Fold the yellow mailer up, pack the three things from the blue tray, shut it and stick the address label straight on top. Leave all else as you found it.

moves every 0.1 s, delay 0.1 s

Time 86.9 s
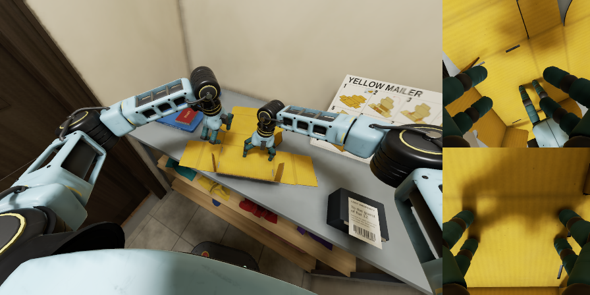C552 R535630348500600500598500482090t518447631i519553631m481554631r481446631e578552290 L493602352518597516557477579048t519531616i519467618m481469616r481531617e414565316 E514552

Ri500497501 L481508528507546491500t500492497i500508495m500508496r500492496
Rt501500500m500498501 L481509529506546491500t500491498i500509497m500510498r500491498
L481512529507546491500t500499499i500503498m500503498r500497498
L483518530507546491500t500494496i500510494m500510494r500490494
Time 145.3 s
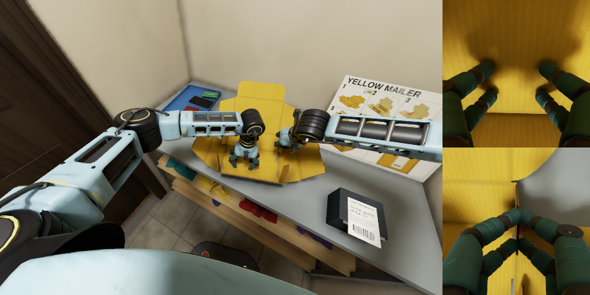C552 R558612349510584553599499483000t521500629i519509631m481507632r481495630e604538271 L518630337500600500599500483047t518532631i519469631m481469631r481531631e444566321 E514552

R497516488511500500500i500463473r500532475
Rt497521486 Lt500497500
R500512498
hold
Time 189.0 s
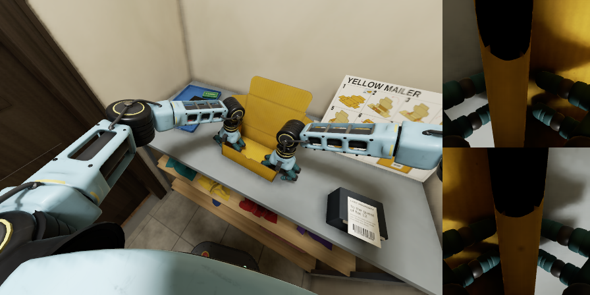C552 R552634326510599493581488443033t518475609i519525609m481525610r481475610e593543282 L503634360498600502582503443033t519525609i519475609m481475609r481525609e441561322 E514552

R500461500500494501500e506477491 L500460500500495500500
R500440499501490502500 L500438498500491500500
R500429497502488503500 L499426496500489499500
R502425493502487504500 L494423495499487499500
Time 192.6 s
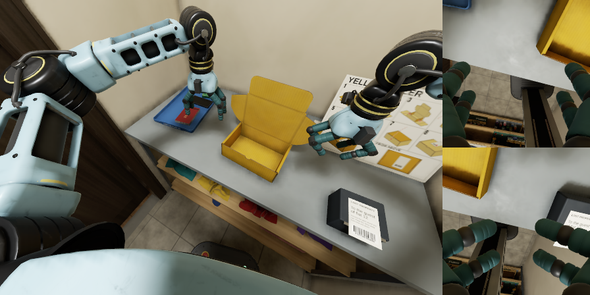C552 R564577311500600499597500476033t518475609i519525609m481525610r481475610e611524251 L482577355500600500597500476106t519562631i519440632m481440632r481560632e417536317 E514552

hold
Rt500500501i500501500r500499500 Lt500501500m500499500
Rt500495507i500505506m500505506r500495506
Rt500483517i500518517m500518517r500482517
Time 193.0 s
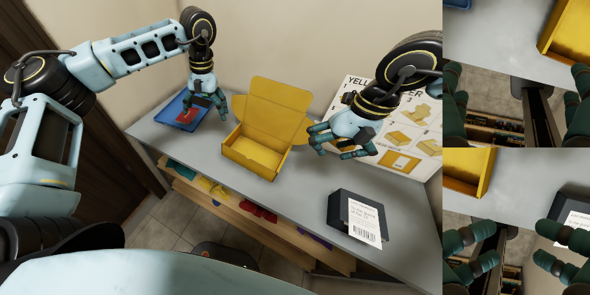C552 R564577311500600499597500476036t519474612i519526611m481526611r481474611e611524251 L482577355500600500597500476112t519566631i519434631m481434631r481567631e417536317 E514552

Rt500470519i500532520m500532520r500468520
Rt500468513i500531515m500531515r500469515
Ri500525506m500524506r500475506
Rt500491501m500513501r500487501
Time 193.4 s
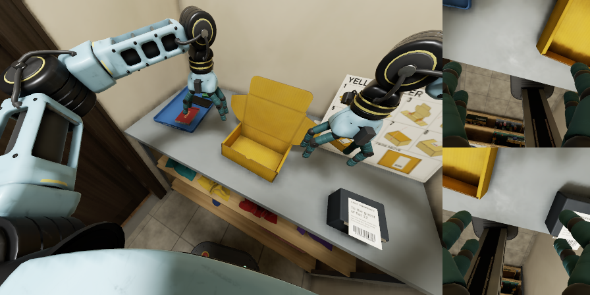C552 R564577311500600499597500476100t518441631i519557631m481557631r481443631e611524251 L482577355500600500597500476112t519566631i519434631m481434631r481567631e417536317 E514552

Rt500496500
hold
hold
R500504499e499504501 L499504499e501505500
R500513499e499513501 L499513499e501513500
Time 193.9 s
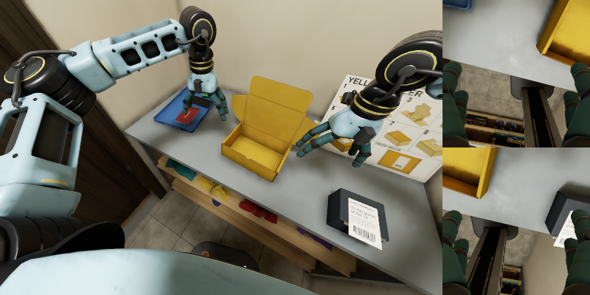C552 R564577311500600499597500476112t518434631i519566631m481566631r481434631e611524251 L482577355500600500597500476112t519566631i519434631m481434631r481567631e417536317 E514552

R500523499e500522501 L499523499e501523500
R499531499e500528501 L500531499e500529501
R499533499e500530501 L500533499e500531501
R499532499e500531501 L500532499e500531501
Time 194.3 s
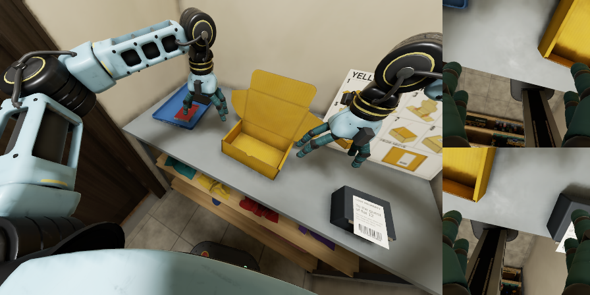C552 R564578311500600499597500476112t518434631i519566631m481566631r481434631e611524251 L482578355500600500597500476112t519566631i519434631m481434631r481567631e417537317 E514552

R500528499e500530501 L499528498e501530500
R500520499e499525500 L499520498e502525500
hold
hold
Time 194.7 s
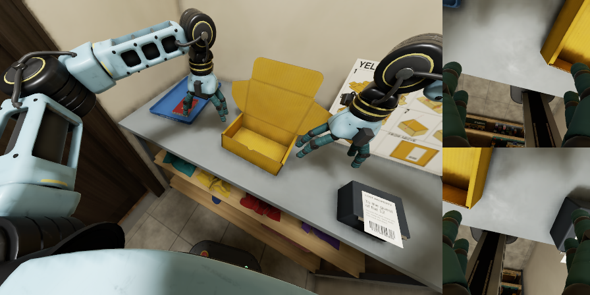C552 R565577311500600499597500476112t518434631i519566631m481566631r481434631e611524251 L481577355500600500597500476112t519566631i519434631m481434631r481567631e417536317 E514552

L500501499
hold
hold
L495509511503501499500t500497501i500502501m500502501r500498501
L490517523507501498500t500491503i500513504m500513504r500487504
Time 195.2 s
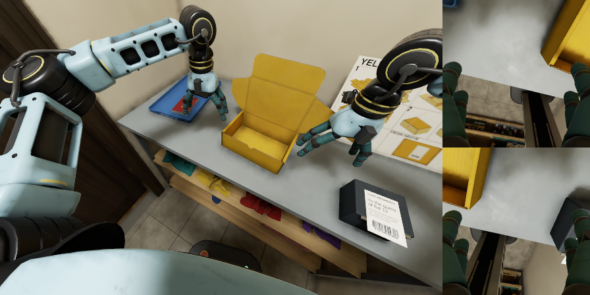C552 R565577311500600499597500476112t518434631i519566631m481566631r481434631e611524251 L482577355500600500597500476112t519566631i519434631m481434631r481567631e417536317 E514552

L482525541511502496500t500496500i500505500m500505500r500495500
L474528555515503495500t500494502i500511503m500511503r500489503
R499500499 L467523567517503495500t500483503i500527503m500527503r500473503
L461517574519504495500t500499500i500502500m500501500r500499500
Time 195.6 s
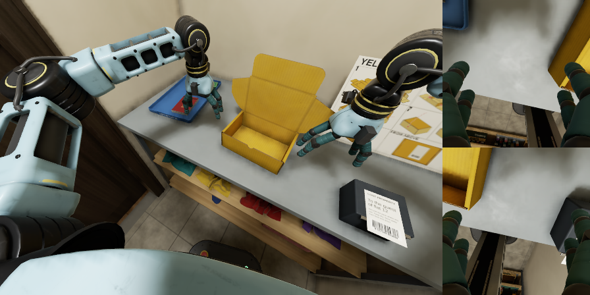C552 R565577311500600499597500476112t518434631i519566631m481566631r481434631e611524251 L478583365503600508597499475101t519559633i519442633m481442633r481558633e414539317 E514552

L458510577520504495500t500493501i500512501m500512501r500489501
L457508578520504495500t500507497i500491497m500491497r500510497
L456506579520504494500t500495500i500507500m500507500r500493500
L457508578520503495500t500509497i500485496m500485496r500514496
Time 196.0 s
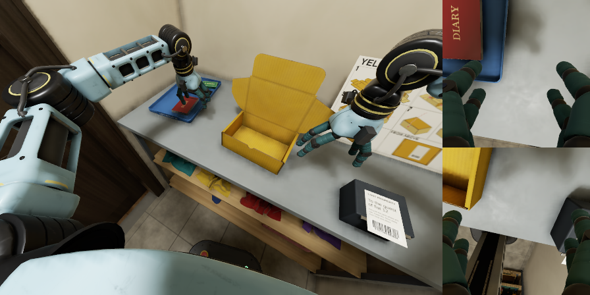C552 R564577311500600499597500476112t518434631i519566631m481566631r481434631e611524251 L467587389509596526596499470081t519552634i519454635m481454635r481547636e412543316 E514552

L461516569519503495500
L468528557516502497500
L478538537511501498500r500506498
L487542520
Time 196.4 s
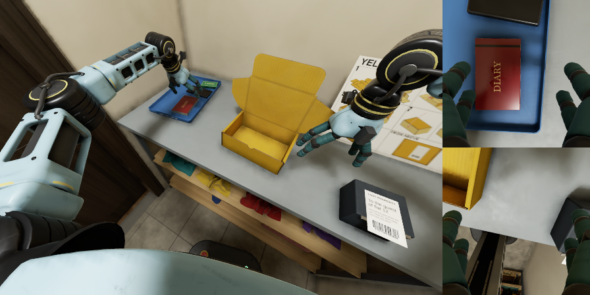C552 R564577311500600499597500476112t518434631i519566631m481566631r481434631e611524250 L455592411516589542594499467102t519560631i519442632m481441632r481559632e416547318 E514552

L494532508
L498519502503500500500i500499500
hold
hold
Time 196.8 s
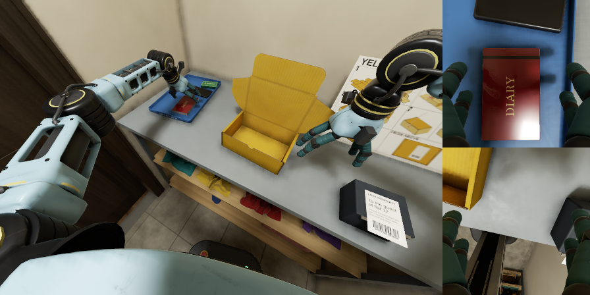C552 R564577311500600499597500476112t518434631i519566631m481566631r481434631e611524250 L452602417517587546594500466105t519560631i519440631m481439631r481561631e418553318 E514552

hold
hold
L496508499t500495500i500505500m500504500r500496500
L494516499500499500500
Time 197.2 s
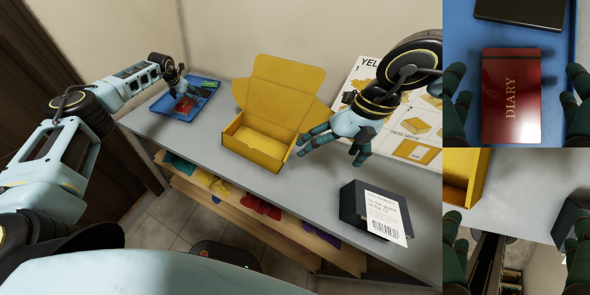C552 R564577311500600499597500476112t518434631i519566631m481566631r481434631e611524250 L452603417517586547594500466105t519561631i519439631m481439631r481561631e417553318 E514552

L493521499t500495500i500505500m500504500r500496500
L496519499t500495500i500505500m500504500r500496500
L498514499t500495500i500505500m500504500r500496500
Lt500495500i500505500m500504500r500496500
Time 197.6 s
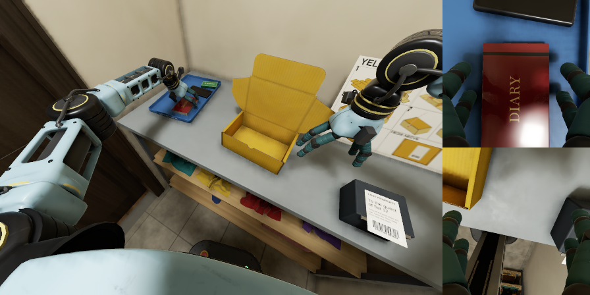C552 R564577311500600499597500476112t518434631i519566631m481566631r481434631e611524250 L450609417517587547594500467091t519553631i519446631m481445632r481555631e417556318 E514552

L500503498t500495500i500505500m500504500r500496500
Lt500495500i500505500m500504500r500496500
Lt500495500i500505500m500504500r500496500
Lt500495500i500505500m500504500r500496500
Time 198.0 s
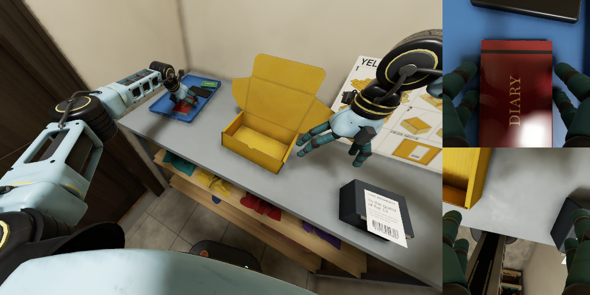C552 R564577311500600499597500476112t518434631i519566631m481566631r481434631e611524251 L450610417516586547594500467081t519547631i519451631m481448631r481552631e417556318 E514552

Lt500495500i500505500m500505500r500496500
Lt500495500i500505500m500505500r500495500
Lt500495500i500505500m500505500r500495500
Lt500495500i500505500m500501500r500495500
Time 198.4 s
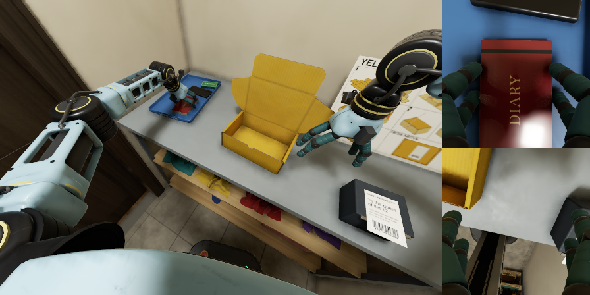C552 R564577311500600499597500476112t518434631i519566631m481566631r481434631e611524251 L450610417516587547594500467067t519541631i519457631m481450631r481550631e417556318 E514552

Lt500495500i500505500r500499500
Lt500495500i500505500
Lt500504500i500497500m500507500r500493500
L499490499t500508500i500495500m500509500r500492500
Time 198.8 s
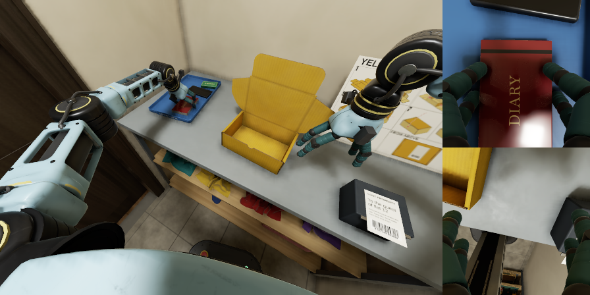C552 R564577311500600499597500476112t518434631i519566631m481566631r481434631e611524251 L450610417516587547594500467056t519535631i519462631m481450631r481549631e417556318 E514552

L500475499m500510501r500491501
L502457494500503500500m500510501r500490501
L507443486500506500500m500511501r500489501
L515447469500515500500m500512500r500488500
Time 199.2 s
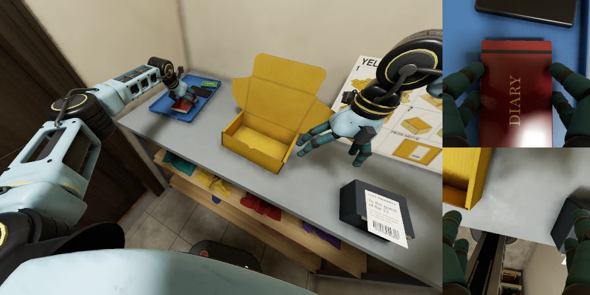C552 R564577311500600499597500476112t518434631i519566631m481566631r481434631e611524250 L450605417517587547594500467069t519543631i519458631m481452631r481549631e416554318 E514552

L525458450500525500500m500513500r500487500e464485484
L533473434500534500500m500514500r500486500e459492480
L539482424500539500500m500515500r500485500e463495480
L543487421499541500500m500516500r500484500
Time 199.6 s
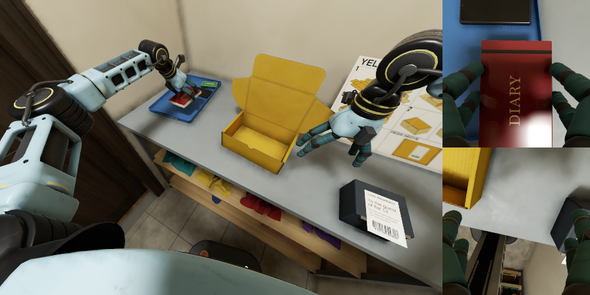C552 R564577311500600499597500476112t518434631i519566631m481566631r481434631e611524250 L458591402528586542583501444070t519543631i519457631m481452631r481548631e403549312 E514552

L546489422499543500500m500517500r500483500
L551490426498543500500m500518500
L556491431498544499500m500519499r500481499
L562492438498544499500m500520499r500480499
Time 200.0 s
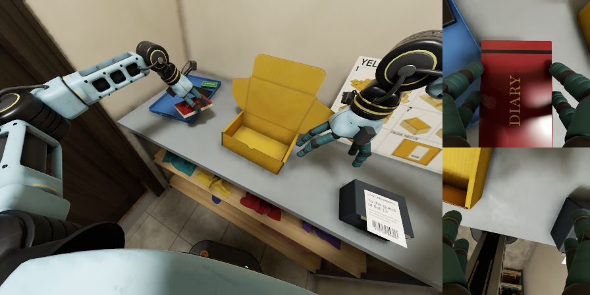C552 R565577311500600499597500476112t518434631i519566631m481566631r481434631e611524251 L473588379542587527551501414070t519543631i519457631m481452631r481548631e398549309 E514552

L567493445499543499500m500521499r500479499
L572494452499542500500m500522499
Re500501501 L576494459499541500500m500523499r500478499e553498527
L579494464499541500500m500524498r500477498
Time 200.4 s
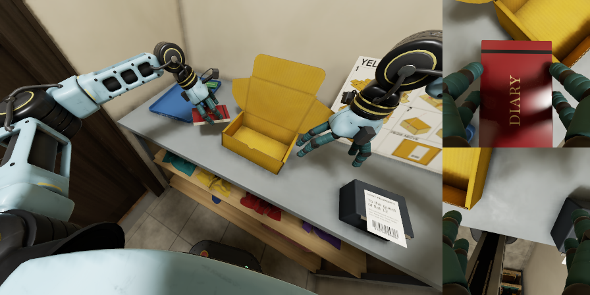C552 R565577311500600499597500476112t518434631i519566631m481566631r481434631e611524251 L493586363549587505509500400070t519543631i519457631m481452631r481548631e408549315 E514552

L580494468500540499500m500525498r500476498
L580496469500539499500r500475498
L579498470500538499500m500526498r500474498
L567510474500532499500m500527498r500473498
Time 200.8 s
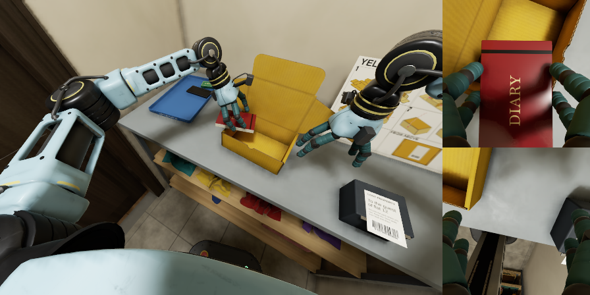C552 R564577311500600499597500476112t518434631i519566631m481566631r481434631e611524251 L517585353547587483466499406070t519543631i519457631m481452631r481548631e431549321 E514552

L550525480500524499500m500528497r500472497
L530540487501514499500m500529497r500471497
L514549493m500530497
L504551497r500470497
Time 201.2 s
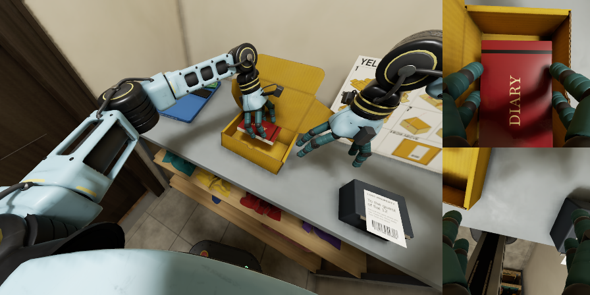C552 R564577311500600499597500476112t518434631i519566631m481566631r481434631e611524251 L533592346541586471443499418070t519543631i519457631m481453631r481548631e446553321 E514552

L500550499m500531496r500469496
L499542499m500532496r500468496
L499531499m500533496r500467496
L498519499m500534496
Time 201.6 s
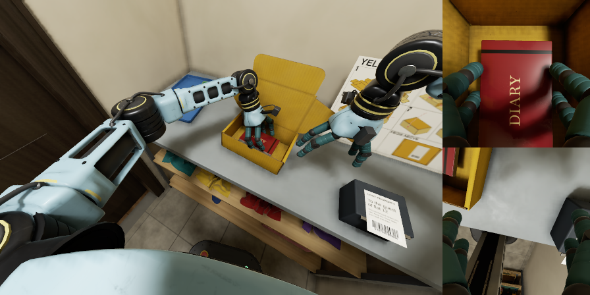C552 R564577311500600499597500476112t518434631i519566631m481566631r481434631e611524251 L534607346541586471442500418070t519543631i519457631m481453631r481547631e447559320 E514552

L498511499m500535495r500466495
L498506499r500465495
L499502499500500500500m500536495r500464495
Lm500537494r500463494
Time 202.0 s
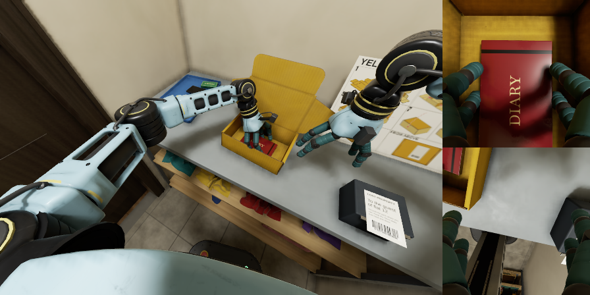C552 R564577311500600499597500476112t518434631i519566631m481566631r481434631e611524251 L534611346541586471443500418070t519543631i519457631m481453631r481547631e447561320 E514552

Lm500538494
Lr500462494
Lm500539493r500461493
Lt500504500i500496500m500537495r500463495
Lt500512500i500488500m500529499r500471499
Lm500528500r500472500
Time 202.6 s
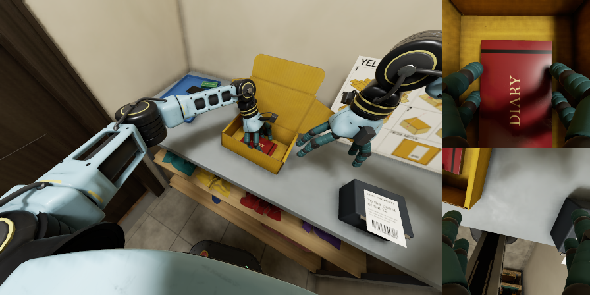C552 R564577311500600499597500476112t518434631i519566631m481566631r481434631e611524251 L534611346541587471443500418074t519545631i519455631m481453631r481547631e447561320 E514552

Lm500526501r500474501
Lm500525501r500475501
L499502499m500524501r500476501
Lm500523501r500478501
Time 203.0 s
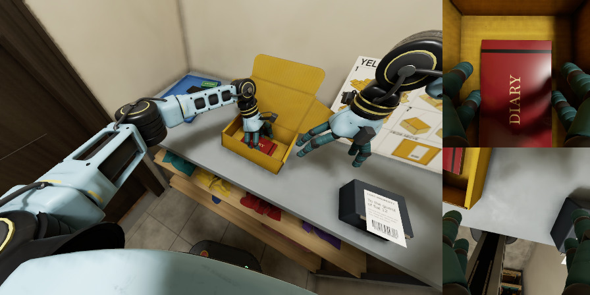C552 R564577311500600499597500476112t518434631i519566631m481566631r481434631e611524251 L534610347541587471442500418093t519555631i519446631m481452633r481548633e447561321 E514552

L499491499m500521500r500479500
L499476499m500520500r500480500
L500456499m500519500r500482500
L498441498m500517500r500483500
L488438495501500502500m500516500r500485500e491468503
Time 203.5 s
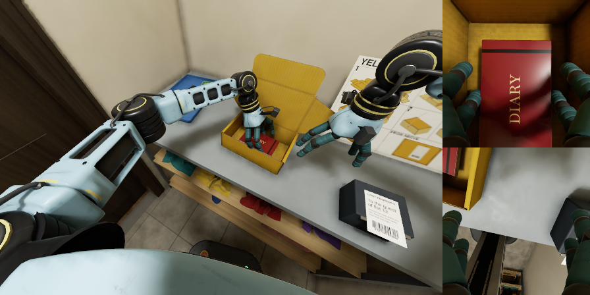C552 R564577311500600499597500476112t518434631i519566631m481566631r481434631e611524250 L534601346541587471443500418093t519555631i519446631m481452633r481548633e446556321 E514552

L473443492502500504500m500514500r500486500
L455457488504500506500m500513500r500487500
L440471485506501508500m500512500r500488500
L430483483507501510500m500510500r500490500
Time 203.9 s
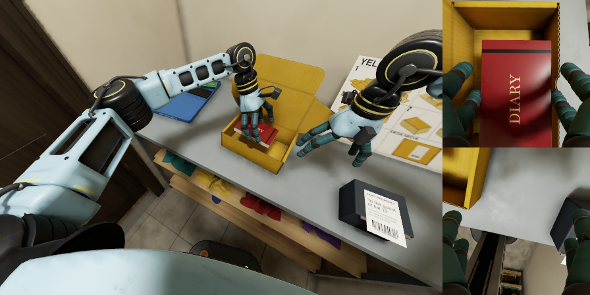C552 R564577311500600499597500476112t518434631i519566631m481566631r481434631e611524251 L526587344538589474443500418093t519555631i519446631m481452633r481548633e440549322 E514552

L425489481507501511500m500509500r500491500
L424491480507500512500m500508500r500492500
L424492480506500512500m500507500r500494500
L424492481506500512500m500506500r500495500
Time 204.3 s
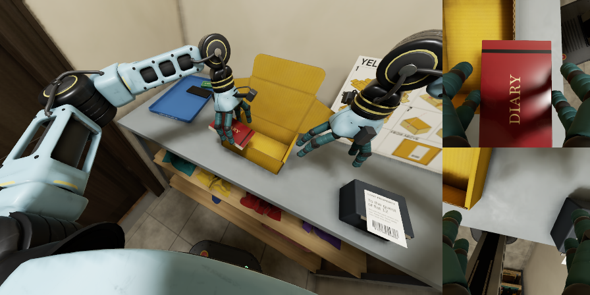C552 R564577311500600499597500476112t518434631i519566631m481566631r481434631e611524251 L504583339528594482443501418093t519555631i519445631m481451632r481548632e421546319 E514552

L424492481506501512500m500504500r500496500e447491475
L424492481507500512500m500503500r500497500
L424492480507500512500m500502500r500498500
L424492480507500512500m500501500r500499500
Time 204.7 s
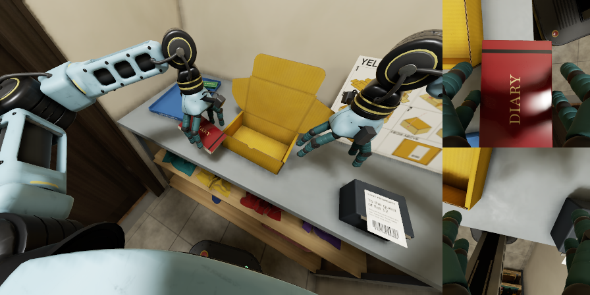C552 R565577311500600499597500476112t518434631i519566631m481566631r481434631e611524251 L478580333516598491443502418093t519555631i519445631m481451632r481549632e400543309 E514552

L424492480506500512500m500500499r500499500
L428492481506500512500m500499499r500501500
L434493483505500511500m500495500r500504500
L451495487504500509500m500494500r500505500
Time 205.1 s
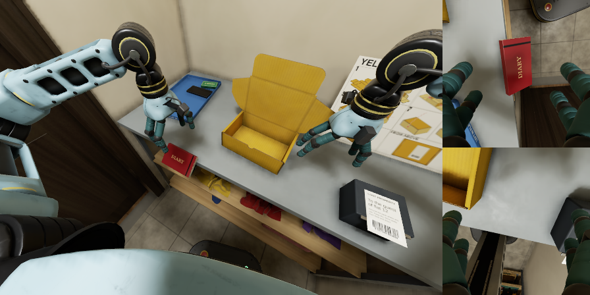C552 R565577311500600499597500476112t518434631i519566631m481566631r481434631e611524251 L458578329507600497443502418093t519555631i519445631m481451631r481550632e389543300 E514552

Lr500504499
L487499495r500503499
hold
hold
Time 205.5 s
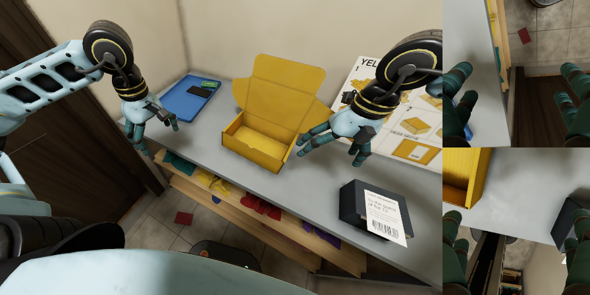C552 R565577311500600499597500476112t518434631i519566631m481566631r481434631e611524251 L448577326501600500443500418093t519555631i519445631m481446631r481555631e382544293 E514552

L499499499
hold
B500501498
L500500499 B499504492
B497508484
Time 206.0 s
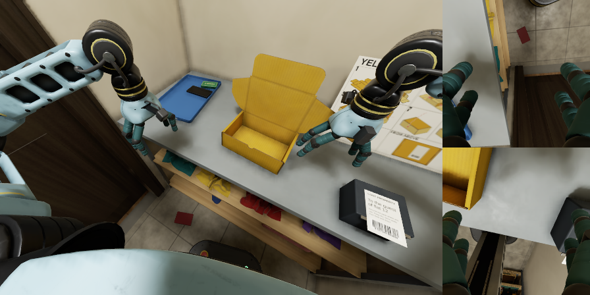C552 R565577311500600499597500476112t518434631i519566631m481566631r481434631e611524251 L448577326500600500443500418093t519555631i519445631m481446631r481555631e382544293 E514552

B496512476
B495515468
B494518461
B493522454
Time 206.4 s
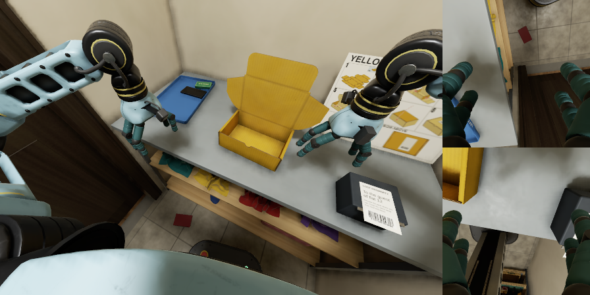C552 R565577311500600499597500476112t518434631i519566631m481566631r481434631e611524249 L448577326500600500443500418093t519555631i519445631m481446631r481555631e382544294 E514552

B492526448
B491529441
B490531435
B490533430
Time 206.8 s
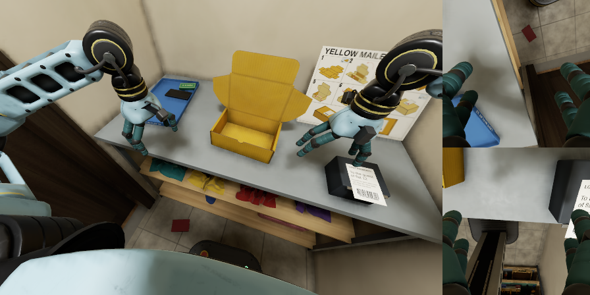C552 R565577311500600499597500476112t518434631i519566631m481566631r481434631e610524248 L448577326500600500443500418093t519555631i519445631m481446631r481555631e382544295 E514552

B490536426
B490538422
B489540419
B488541416
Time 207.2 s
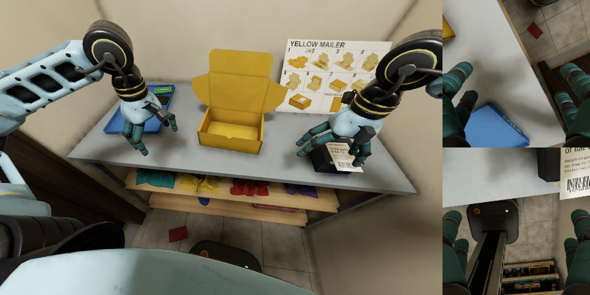C552 R565577311500600499597500476112t518434631i519566631m481566631r481434631e610524247 L448577326500600500443500418093t519555631i519445631m481446631r481555631e382544296 E514552

B488542414
B488542413
B489542413
B489542413
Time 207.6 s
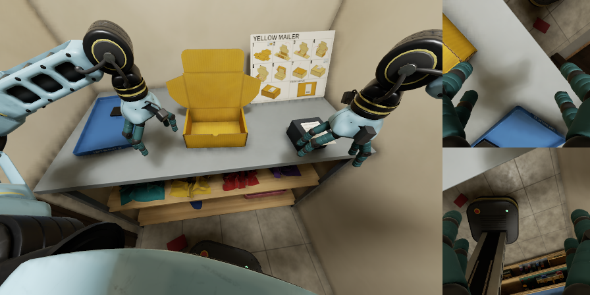C552 R565577311500600499597500476112t518434631i519566631m481566631r481434631e611524251 L448577326500600500443500418093t519555631i519445631m481446631r481555631e382544293 E514552

B489542413
B488542415
B488540418
B489539421
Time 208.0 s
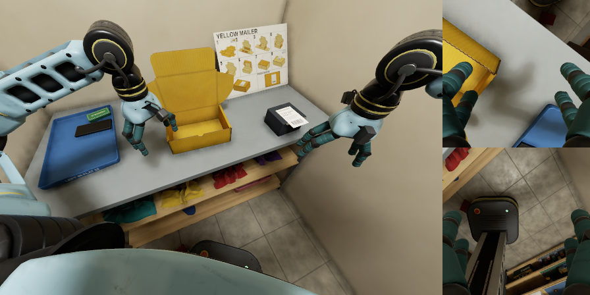C552 R565577311500600499597500476112t518434631i519566631m481566631r481434631e610524247 L448577326500600500443500418093t519555631i519445631m481446631r481555631e382544296 E514552

B490537424
B490535429
B491531434
B491529439
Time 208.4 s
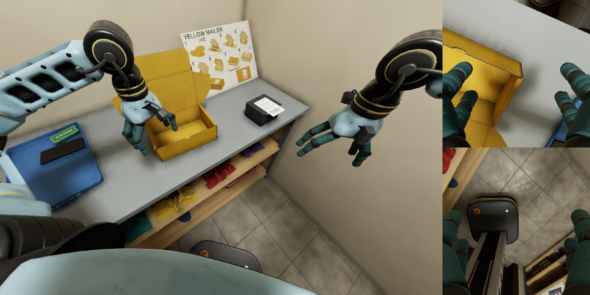C552 R565577311500600499597500476112t518434631i519566631m481566631r481434631e611524251 L448577327500600500443500418093t519555631i519445631m481446631r481555631e383544293 E514552

B492526445
B492523452
B494520459
B495517466
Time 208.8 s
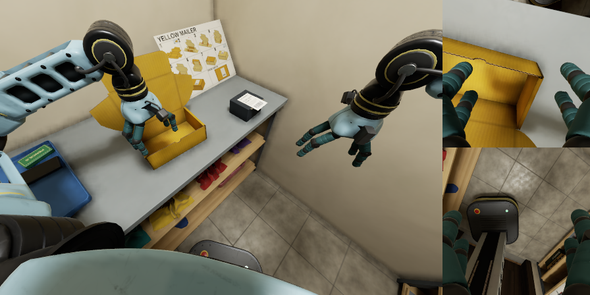C552 R565577311500600499597500476112t518434631i519566631m481566631r481434631e611524251 L448577326500600500443500418093t519555631i519445631m481446631r481555631e383544293 E514552

B496513474
B497509481
B498505489
hold
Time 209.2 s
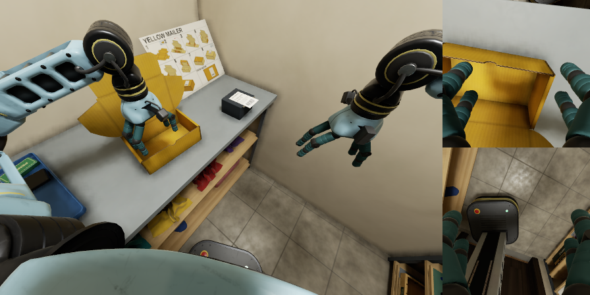C552 R565577311500600499597500476112t518434631i519566631m481566631r481434631e611524251 L448577326500600500443500418093t519555631i519445631m481446631r481555631e383544293 E514552

hold
hold
hold
hold
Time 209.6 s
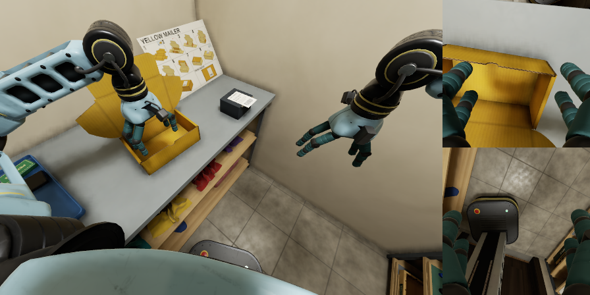C552 R565577311500600499597500476112t518434631i519566631m481566631r481434631e611524251 L448577326500600500443500418093t519555631i519445631m481446631r481555631e382544293 E514552

E505499
E524495
E555489
E589482
E618476
